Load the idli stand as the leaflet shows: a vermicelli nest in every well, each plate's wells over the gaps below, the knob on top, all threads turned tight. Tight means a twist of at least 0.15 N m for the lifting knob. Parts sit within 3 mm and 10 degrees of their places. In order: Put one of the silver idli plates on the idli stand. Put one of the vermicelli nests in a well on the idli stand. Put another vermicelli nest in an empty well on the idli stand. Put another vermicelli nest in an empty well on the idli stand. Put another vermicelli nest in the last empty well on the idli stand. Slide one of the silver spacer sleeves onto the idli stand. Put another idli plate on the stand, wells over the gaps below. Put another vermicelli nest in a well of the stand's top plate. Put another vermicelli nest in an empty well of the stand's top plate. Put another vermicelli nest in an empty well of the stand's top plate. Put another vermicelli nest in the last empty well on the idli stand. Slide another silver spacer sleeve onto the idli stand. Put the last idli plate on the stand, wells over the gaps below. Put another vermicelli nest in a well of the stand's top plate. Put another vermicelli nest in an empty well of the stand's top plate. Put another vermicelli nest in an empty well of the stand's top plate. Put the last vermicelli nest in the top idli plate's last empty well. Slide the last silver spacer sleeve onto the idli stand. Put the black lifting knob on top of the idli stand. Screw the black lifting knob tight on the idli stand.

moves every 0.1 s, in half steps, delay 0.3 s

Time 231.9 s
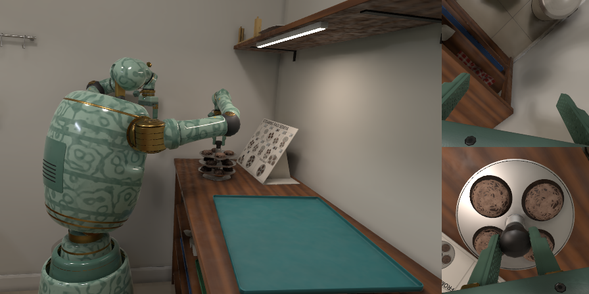C511 R505572630499600500406500534034e512538562 L411556666499600500428500569110e342519673

R498500499500498500512
hold
hold
R499498498
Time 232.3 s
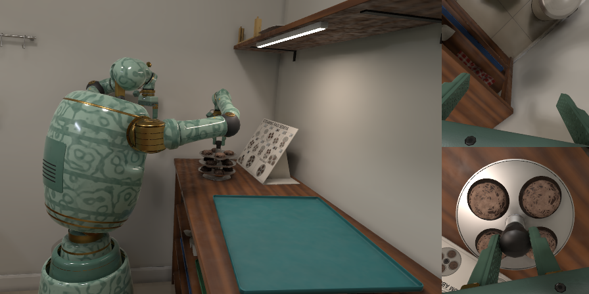C511 R505572630499600500408499539037e512539562 L411556666499600500428500569110e342519673

R499498498500476500500
R498498499500434500500
R500498500500402500500
R501498498500392500500
R501498498500392500500
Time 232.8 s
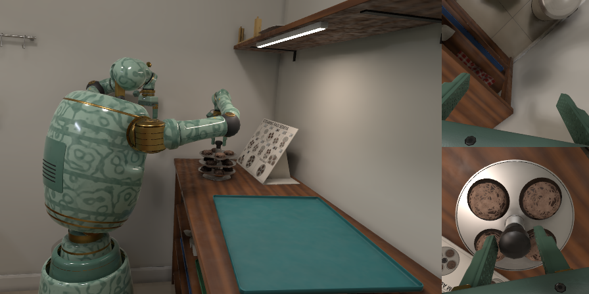C511 R504572630499600500405499532046e512539562 L411556666499600500428500569110e342519673

R501498498500392500500
R500498500500392500500
R500500500500390500500
R499498498499392502500
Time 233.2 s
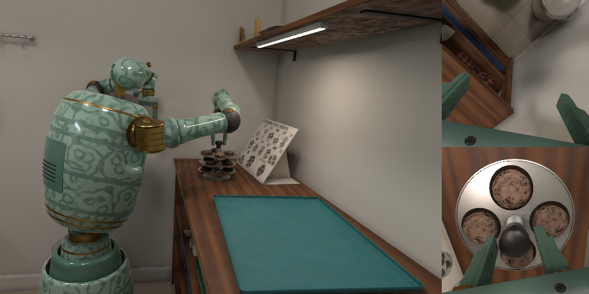C511 R504572630500600500409500458046e512534561 L411556666499600500428500569110e342519673

R499498498499392502500
R500498500500392500500
R500498500500392500500
R500498500500390500500
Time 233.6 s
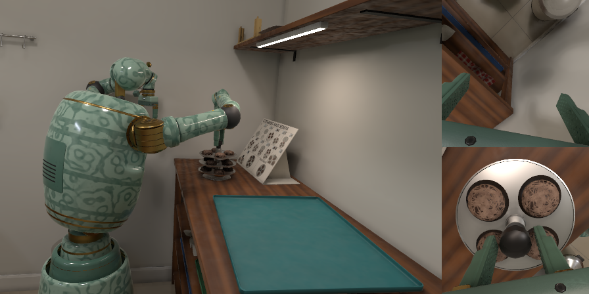C511 R504572630500600500467500406046e512530560 L411556666499600500428500569110e342519673

R499498498500390500500e499492496
R499498498500392500500
R501500498499392502500
R500500500499390502500
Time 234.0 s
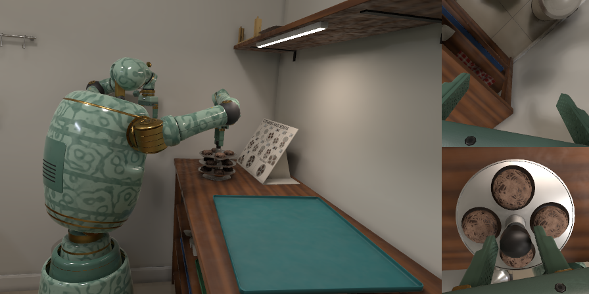C511 R505572630500600500545500411046e511527559 L411556666499600500428500569110e342519673

R500498500500390500500
R498498499500390500500
R499498498499390502500
R500498500499392502500
